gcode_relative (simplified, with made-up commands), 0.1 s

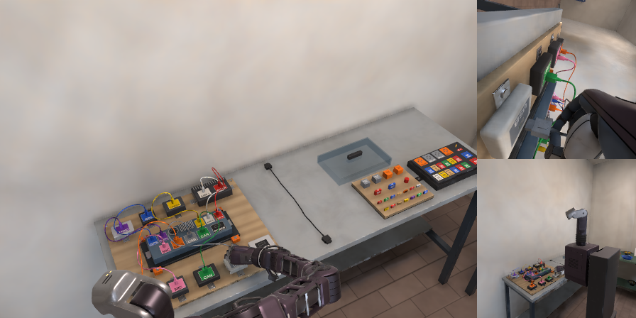R 534 -322 75, 89 0 -45, 8 98 16, 0, tips 14 31 89, 16 44 91, 5 38 53, -8 35 48, -18 34 43. Base. Camera -355 4 1311, 70 -29 -65, -43 -90 -6

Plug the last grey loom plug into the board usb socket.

G91 G1 X2.5 Y0.8 Z-0.8 A0.0 B-0.4 C0.5 S0.1
